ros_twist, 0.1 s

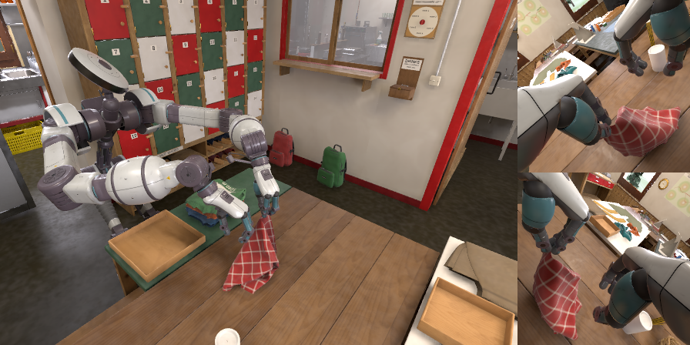R 1007 -52 254, 3 1 -100, 94 34 3, 38, tips 22 29 153, 30 87 155, 5 87 154. L 1003 107 245, 2 -1 -100, -95 30 -3, 0, tips 21 -48 153, 29 -64 155, 6 -60 154. Base. Camera 1525 -550 902, -56 66 -51, 76 65 2

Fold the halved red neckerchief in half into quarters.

right_twist: {linear: {x: 0.000, y: 0.000, z: 0.000}, angular: {x: 0.00, y: 0.00, z: 0.00}}
right_gripper: {position: 0.038}
right_thumb: {thumb_x: 0.000, thumb_y: 0.000, thumb_z: 0.000}
right_index: {index_x: 0.000, index_y: 0.000, index_z: 0.000}
right_middle: {middle_x: 0.000, middle_y: 0.000, middle_z: 0.000}
left_twist: {linear: {x: 0.000, y: 0.000, z: 0.000}, angular: {x: 0.00, y: 0.00, z: 0.00}}
left_gripper: {position: 0.000}
left_thumb: {thumb_x: 0.000, thumb_y: 0.000, thumb_z: 0.000}
left_index: {index_x: 0.000, index_y: 0.000, index_z: 0.000}
left_middle: {middle_x: 0.000, middle_y: 0.000, middle_z: 0.000}
cmd_vel: {linear: {x: 0.000, y: 0.000}, angular: {z: 0.00}}
